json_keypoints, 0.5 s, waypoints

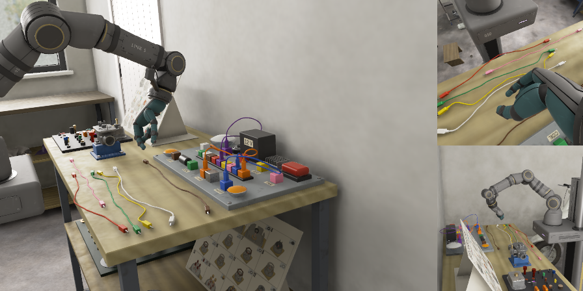R 434 -92 133, -18 -66 -73, -54 68 -49, 13, tips 13 22 105, 13 57 105, 5 37 63. Base. Camera 135 -1035 378, 45 85 -26, 88 -48 -6
{"arm": {"points": [454.6, -13.2, 220.6, 442.5, -103.5, 140.7, 424.7, -81.0, 124.8], "thumb": [12.6, 21.5, 104.6], "index": [12.6, 56.8, 105.3], "middle": [5.2, 37.0, 63.0]}, "base": [0.0, 0.0, 0.000]}

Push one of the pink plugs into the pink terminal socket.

{"arm": {"points": [359.5, 36.3, 164.6, 364.2, -65.7, 99.6, 333.7, -56.8, 91.5], "thumb": [12.8, 21.1, 104.9], "index": [12.5, 56.1, 105.3], "middle": [5.2, 37.0, 62.9]}, "base": [0.0, 0.1, 0.000]}
